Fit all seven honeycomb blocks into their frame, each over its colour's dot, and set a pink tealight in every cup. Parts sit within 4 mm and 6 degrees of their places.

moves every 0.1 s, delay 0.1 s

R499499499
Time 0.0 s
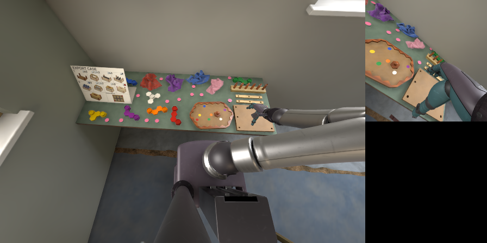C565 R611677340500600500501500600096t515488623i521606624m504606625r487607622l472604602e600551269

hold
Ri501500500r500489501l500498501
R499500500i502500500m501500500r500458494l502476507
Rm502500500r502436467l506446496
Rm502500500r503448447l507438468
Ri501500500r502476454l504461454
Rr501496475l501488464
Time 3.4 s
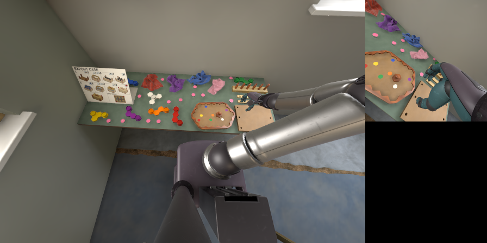C565 R602670356500600500490500600054t515512624i524581625m506582625r490540566l478539560e588545283

B511549497
B513555497
B514561497
B515565496
B515568496
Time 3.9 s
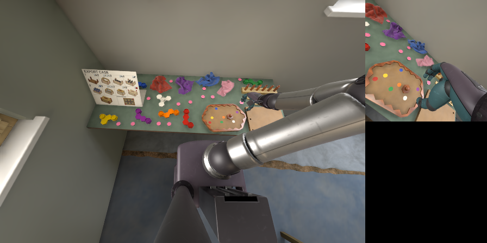C565 R602670356500600500490500600054t515512624i524581625m506582625r490540566l478539560e591545282

B516570496
B516571496
B517571496
B516570496
B516568496
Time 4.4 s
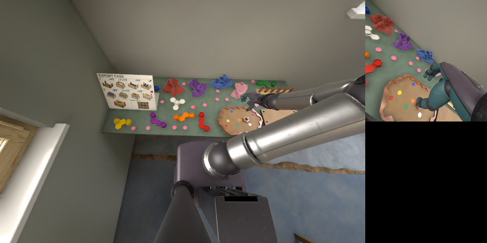C565 R603670356500600500490500600054t515512624i524581625m506582625r490540566l478539560e588545283

B515565496
B514561497
B513555497
B512549497
B510542497
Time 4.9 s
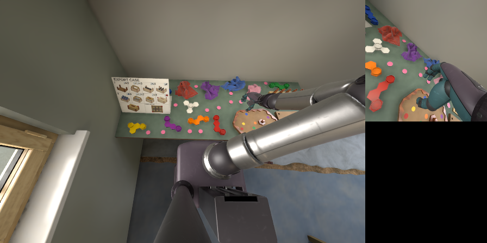C565 R603670356500600500490500600054t515512624i524581625m506582625r490540566l478539560e590545283

R501500499 B508535498
B506527499
B504518499
B502509499
hold
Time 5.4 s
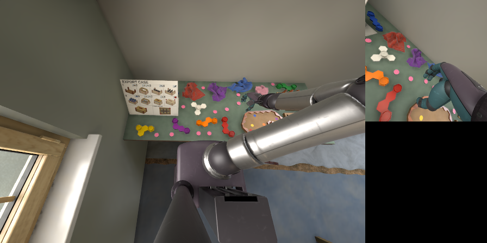C565 R603670356500600500490500600054t515512624i524581625m506582625r490540566l478539560e592545282

hold
hold
hold
hold
hold
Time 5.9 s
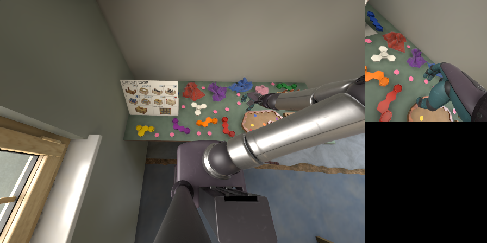C565 R603670356500600500490500600054t515512624i524581625m506582625r490540566l478539560e591545282

R499503499e500503500
R500508499e500508500
R499515499e500515500
R500521499e500521500
R499527499e503527499
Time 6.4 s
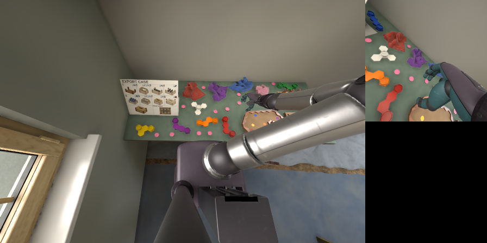C565 R603670356500600500490500600054t515512624i524581625m506582625r490540566l478539560e591546283

R500531499e506531499
R499530499e505531499
R500528499e503528499
R499525499e499525500
R499524499e499525500
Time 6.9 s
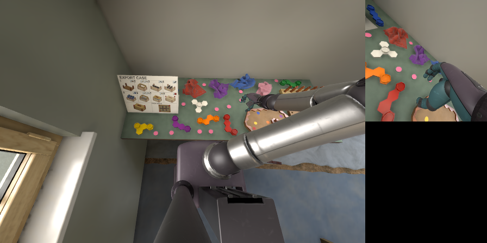C565 R603672356500600500490500600054t515512624i524581625m506582625r490540566l478539560e593548282

R499525500e500526500
R499525500e500526500
R500526499e500526500
R500526499e500526500
R499525499e499525500
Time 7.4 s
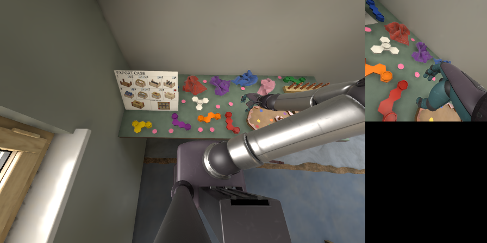C565 R603672356500600500490500600054t515512624i524581625m506582625r490540566l478539560e593548282

R499524499e499525500
R499524499e499525500
R499526499e501526500
R499525499e500526500
R500525499e500526500
